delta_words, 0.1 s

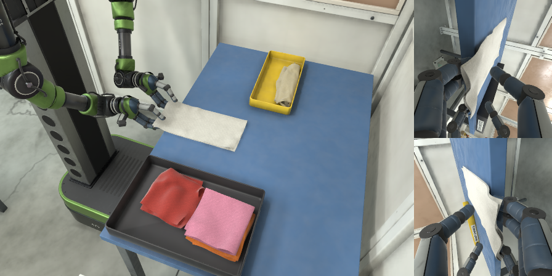R -173 868 838, 91 34 -24, -31 94 13, 23, tips 0 -21 146, 12 19 147, -12 19 147. L -133 869 937, 78 33 -53, 31 -94 -13, 23, tips 0 19 146, 12 -21 147, -12 -21 147. Base. Camera 892, 0 75 66, 100 0 0

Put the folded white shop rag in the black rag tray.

R left 1 down 4 away 1 tipaway 0 close 10t500505500i500494500m500494500 L left 1 down 3 away 1 close 10t500494500i500505500m500505500 B500500500
